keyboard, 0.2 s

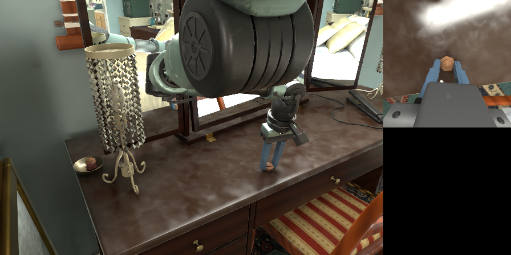R 211 459 688, -5 98 18, 96 0 28, 26. Camera 1230, -1 44 90, 100 2 0

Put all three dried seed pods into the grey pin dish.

> r3 x6
